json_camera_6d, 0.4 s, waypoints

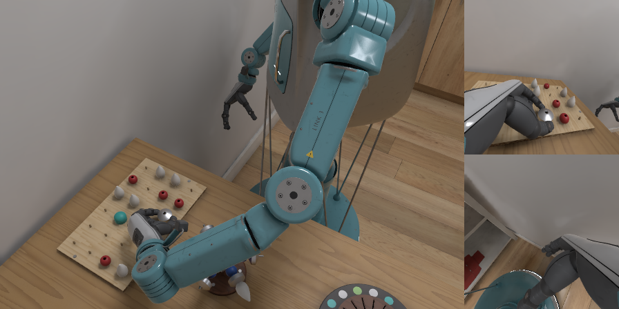R 27 -115 1502, 24 97 -5, -81 23 54, 96, tips 15 -12 123, 21 106 124, 4 106 125. L -151 138 958, 36 -14 92, 90 32 -30, 14, tips 15 -27 124, 15 -69 125, 7 -44 68. Base. Camera 1598, 0 -67 -74
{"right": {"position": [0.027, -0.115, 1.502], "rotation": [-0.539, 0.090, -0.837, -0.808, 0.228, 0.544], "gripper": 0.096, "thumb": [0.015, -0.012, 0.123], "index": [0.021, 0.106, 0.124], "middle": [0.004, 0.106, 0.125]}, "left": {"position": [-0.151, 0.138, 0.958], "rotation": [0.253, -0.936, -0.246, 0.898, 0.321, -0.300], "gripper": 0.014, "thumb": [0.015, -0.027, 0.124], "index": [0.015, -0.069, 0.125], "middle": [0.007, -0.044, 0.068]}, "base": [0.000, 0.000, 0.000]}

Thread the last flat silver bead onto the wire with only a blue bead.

{"right": {"position": [0.027, -0.115, 1.502], "rotation": [-0.539, 0.090, -0.838, -0.808, 0.227, 0.544], "gripper": 0.096, "thumb": [0.015, -0.012, 0.123], "index": [0.021, 0.106, 0.124], "middle": [0.004, 0.106, 0.125]}, "left": {"position": [-0.151, 0.128, 0.938], "rotation": [0.085, -0.980, -0.179, 0.917, 0.147, -0.370], "gripper": 0.000, "thumb": [0.016, -0.037, 0.121], "index": [0.016, -0.059, 0.123], "middle": [0.007, -0.044, 0.063]}, "base": [0.000, 0.000, 0.000]}
